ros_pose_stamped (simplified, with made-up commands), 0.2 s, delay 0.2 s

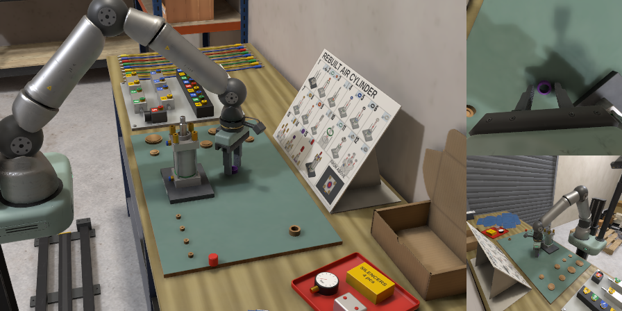R 586 -48 890, 0 1 -100, -71 -71 0, 42. Base. Camera 244 -1329 1667, 23 84 -49, 96 -26 -1
pose: {position: {x: 0.5863, y: -0.0480, z: 0.8902}, orientation: {x: -0.924, y: 0.383, z: 0.002, w: 0.003}}
gripper: {position: 0.0423}
base: {forward: 0.0000, left: 0.0000, turn_left: 0.000}

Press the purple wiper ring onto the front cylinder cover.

pose: {position: {x: 0.5862, y: -0.0480, z: 0.8903}, orientation: {x: -0.925, y: 0.379, z: 0.002, w: 0.004}}
gripper: {position: 0.0023}
